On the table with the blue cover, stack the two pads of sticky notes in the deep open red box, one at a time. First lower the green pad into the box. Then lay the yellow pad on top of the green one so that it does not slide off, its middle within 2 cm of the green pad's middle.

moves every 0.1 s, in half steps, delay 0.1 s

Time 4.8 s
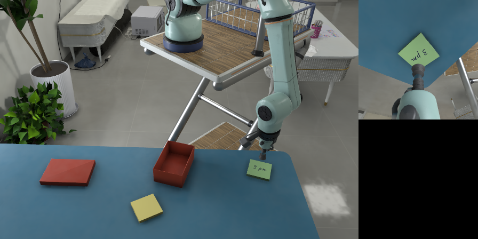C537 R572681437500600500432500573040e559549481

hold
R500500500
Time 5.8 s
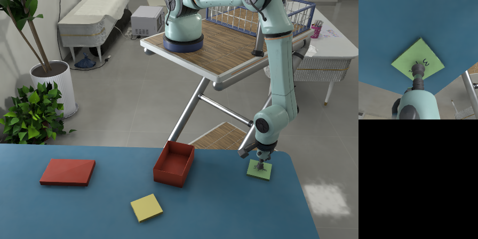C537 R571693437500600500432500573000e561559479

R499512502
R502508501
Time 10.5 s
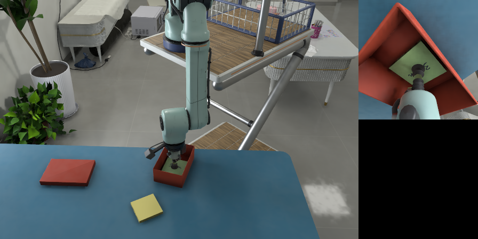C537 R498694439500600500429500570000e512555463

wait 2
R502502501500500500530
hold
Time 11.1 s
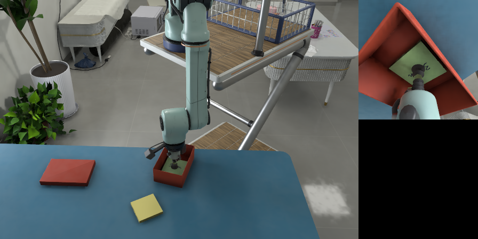C537 R498694439500600500429500570040e512555463

hold
hold
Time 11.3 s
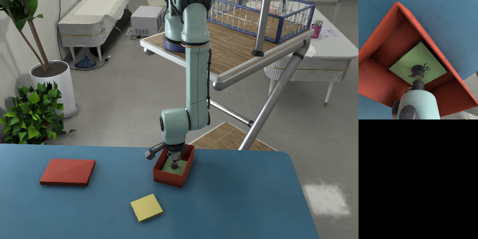C537 R498695439500600500429500570040e512555463

R500490500
R500474500
R496452495
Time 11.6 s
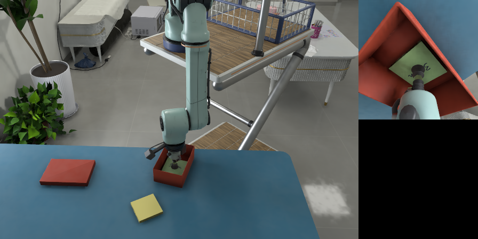C537 R498694439500600500429500570040e512555464

R489432481e476444522
R481428460e461448521
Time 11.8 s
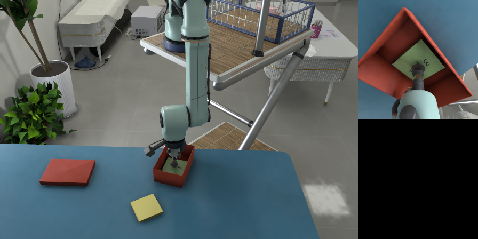C537 R498689438500600500429500570040e511550465

R469438438
R462456422
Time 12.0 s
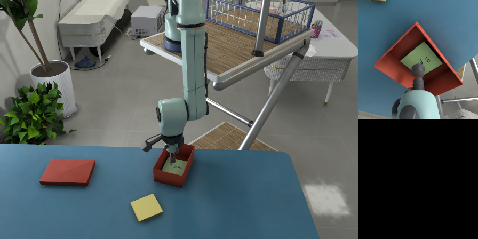C537 R496682434500600500429500570040e507544467

R456476413
R454492409
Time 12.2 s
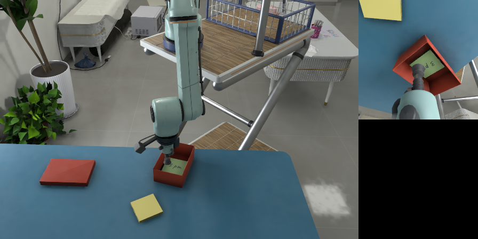C537 R492677425500600500429500570040e502543468

R456500410
R460504418
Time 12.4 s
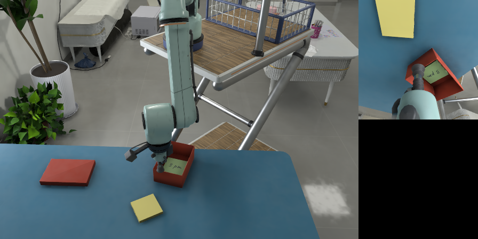C537 R486676415500600500429500570040e496548466

R464512429
R475516448
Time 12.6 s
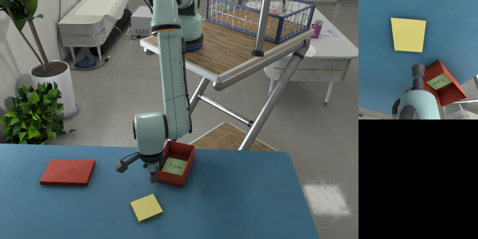C537 R482676406500600500429500571040e492554465

R486518472
R494512488
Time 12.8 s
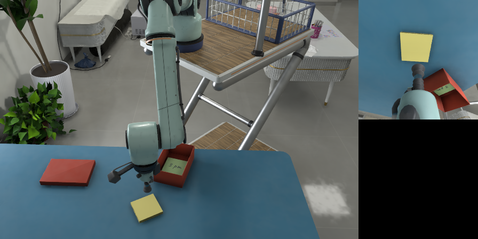C537 R478679399500600500429500570040e490560463

R498504496
hold
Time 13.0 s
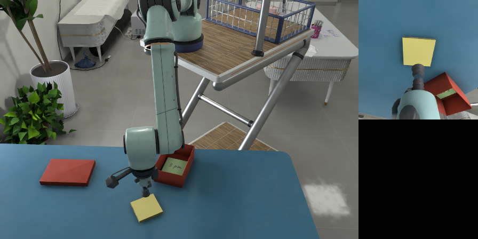C537 R478680397500600500429500570040e489563462

R500498503
hold
hold
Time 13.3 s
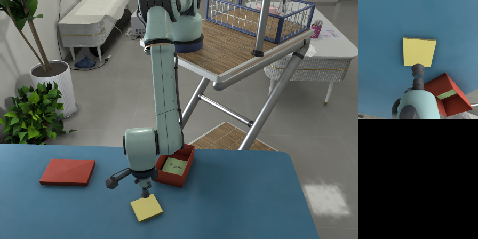C537 R478681397500600500429500570040e489563462

R502510501
R499524502
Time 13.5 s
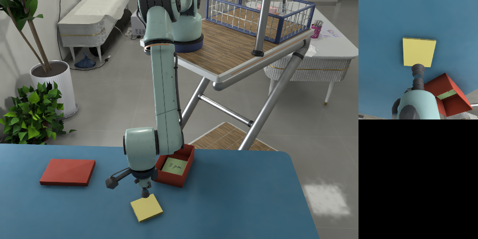C537 R478681397500600500429500570040e489563462

R499534502
R499540502500500500460
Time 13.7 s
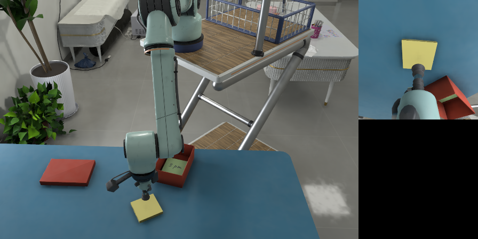C537 R477684397500600500429500570040e489565462

R500538503
R502530501
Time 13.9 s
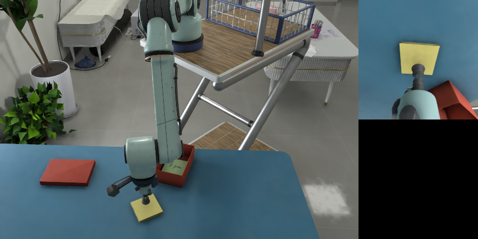C537 R477689397500600500429500570040e489570461

R502522501
R500516503
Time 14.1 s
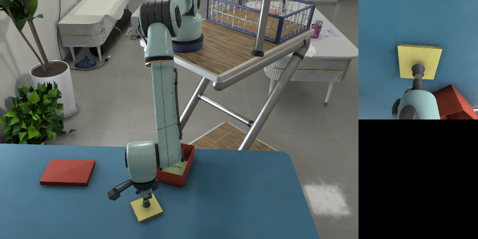C537 R478693397500600500429500570000e489573461

R499510502
R500508500
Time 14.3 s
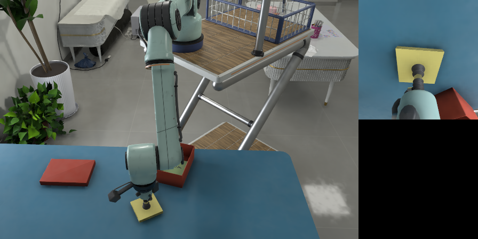C537 R477694397500600500429500570000e489575460

hold
hold
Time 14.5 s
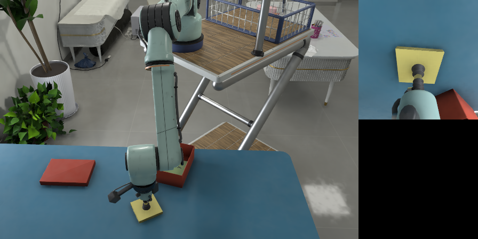C537 R477695397500600500429500570000e489576460

R500488503
R502472504
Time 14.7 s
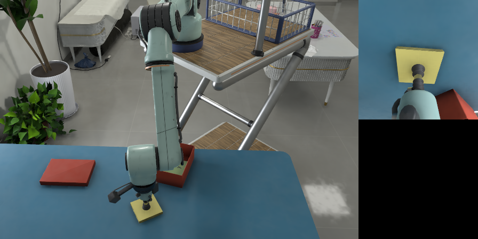C537 R477695397500600500429500570000e489576460

R504450508500506500500
R507432513500512500500e503434512
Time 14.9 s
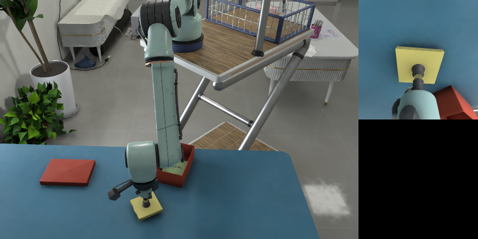C537 R477691398500600500429500571000e489573460

R513430525500522500500e511424516
R517436536500530500500e522426517
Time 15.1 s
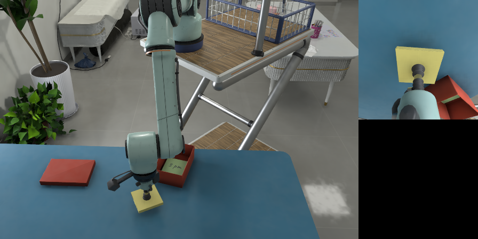C537 R478683400500600500434500575000e490566462

R525450547500534500500e531432516
R530462553502534501500
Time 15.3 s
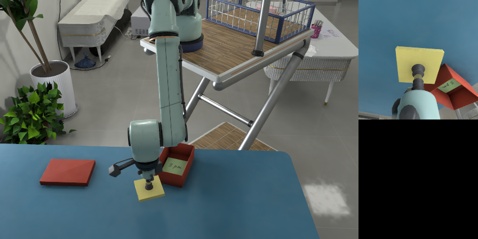C537 R481677404500600499444501583000e492557463

R530474559502534501500
R531482562500534500500
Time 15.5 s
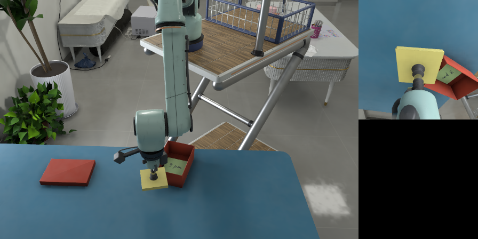C537 R484674410500600500455500589000e496551465

R531490562500534500500
R532496563500534500500
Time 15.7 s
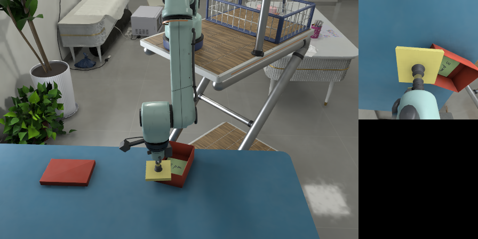C537 R487672417500600500467500594000e501546467

R534500564500534500500
R534500564500534500500
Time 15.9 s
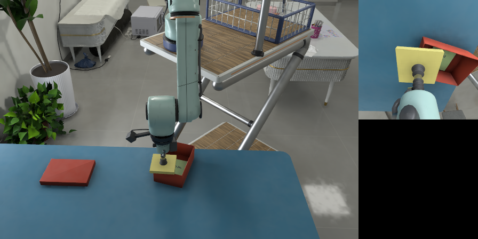C537 R491672424500600500480500598000e505542468

R534504564500528500500
R529506560502518501500
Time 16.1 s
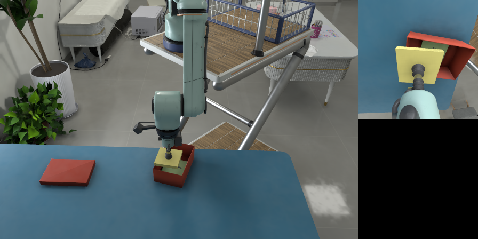C537 R494673431500600499492501600000e510540470

R521510544503510500500
R515512527
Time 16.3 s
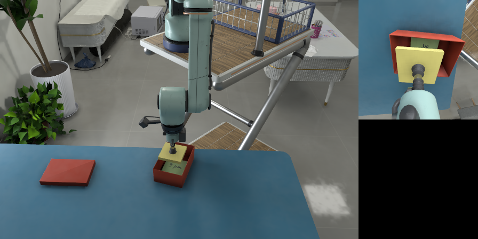C537 R498674437500600500498500600000e514538471

R507508513500500500500
hold
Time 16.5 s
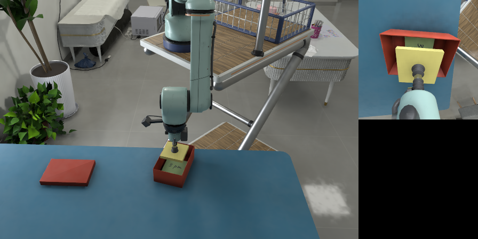C537 R499675439500600500499500600000e515539471

hold
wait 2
R499512502
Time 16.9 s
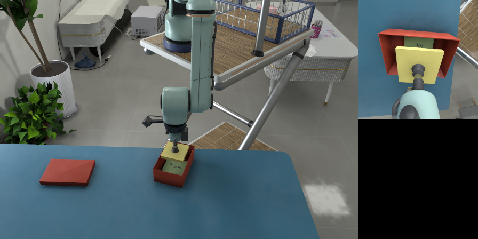C537 R499675439500600500499500600000e516539470

R497528500
R499540502
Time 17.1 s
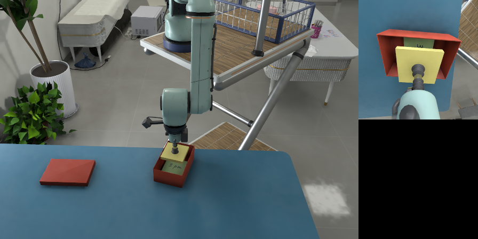C537 R499678439500600500499500600000e515540470

R500548503
R500546500
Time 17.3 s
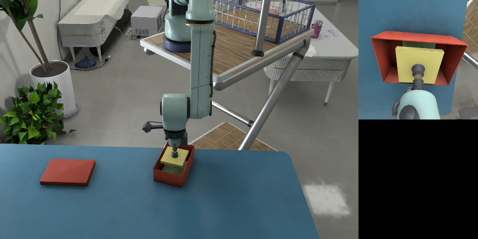C537 R498682439500600500499500600000e515544468

R500538500
R500526503
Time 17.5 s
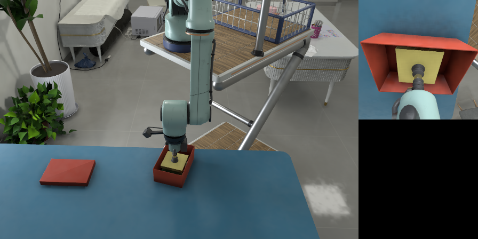C537 R498688439500600501499499600000e515549466

R500518503
R500512500
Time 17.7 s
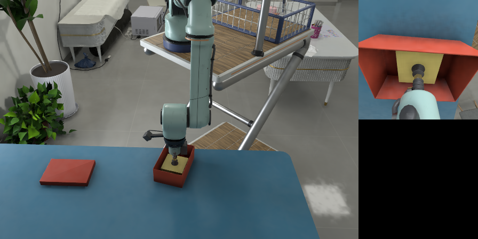C537 R498690439500600500499500600000e515552465

R500508500
hold
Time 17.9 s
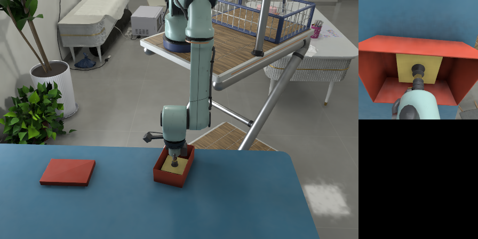C537 R498692439500600500499500600000e515553464

hold
R500502503500500500530
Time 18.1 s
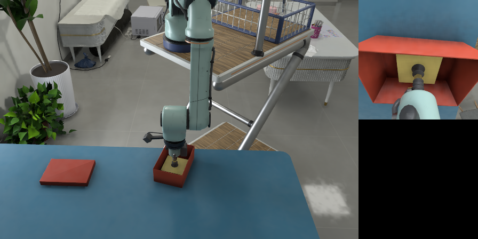C537 R498692439500600500499500600000e515554464

hold
hold
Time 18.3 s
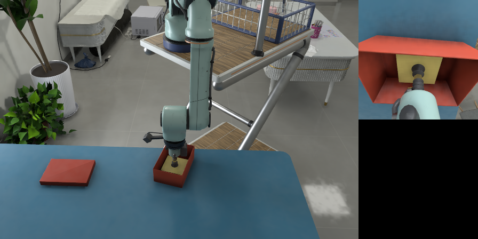C537 R498692439500600500499500600000e515554464

hold
hold
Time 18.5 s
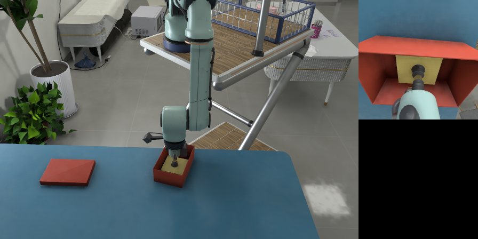C537 R498692439500600500499500600040e515554464

hold
R502492501
R502482501
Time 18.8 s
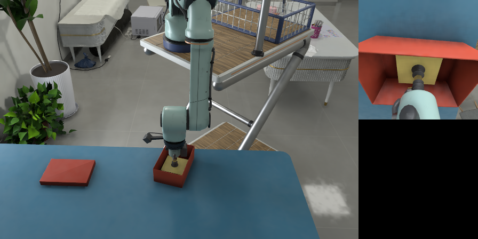C537 R498692439500600500499500600040e515554464

R500464503
R500446503
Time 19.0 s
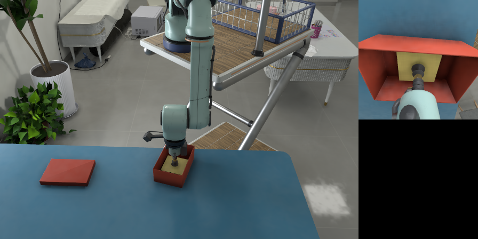C537 R498690439500600500499500600040e515552465

R502428501
R500414500
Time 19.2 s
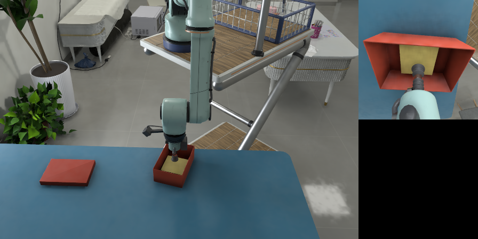C537 R498683439500600500499500600040e515547466

R499406502e494422541
R500406503e493424545
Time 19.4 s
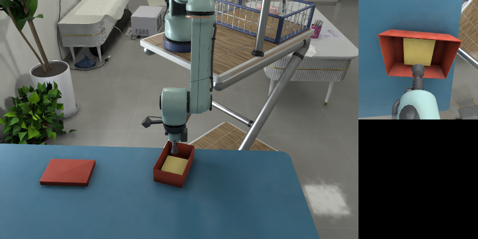C537 R498673439500600500499500600040e515540470

R500414503
R502426501
